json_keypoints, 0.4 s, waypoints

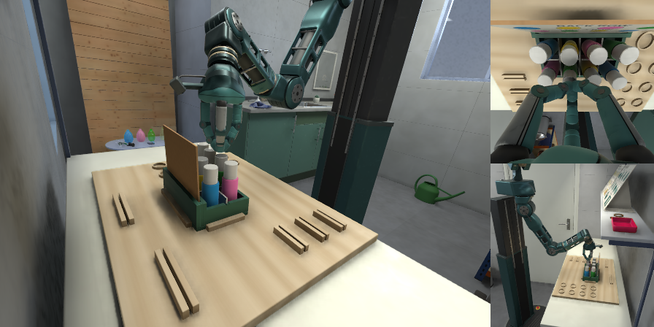R 451 258 1016, 0 0 -100, -18 -98 0, 0, tips 0 -6 151, 5 3 152, -5 3 152. Base. Camera 536 728 1158, -27 -89 -35, -96 27 8
{"arm": {"points": [451.9, 257.7, 1136.3, 453.2, 267.6, 1016.3, 449.7, 248.0, 1016.3], "thumb": [0.0, -5.8, 151.1], "index": [4.9, 2.9, 152.0], "middle": [-5.0, 2.9, 151.9]}, "base": [0.0, 0.0, 0.000]}

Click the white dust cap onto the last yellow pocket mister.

{"arm": {"points": [467.3, 224.1, 1137.4, 470.4, 243.7, 1017.4, 463.4, 205.0, 1017.4], "thumb": [0.0, 8.0, 141.1], "index": [-15.9, -9.1, 135.1], "middle": [15.9, -9.1, 135.0]}, "base": [-0.1, 0.0, 0.000]}
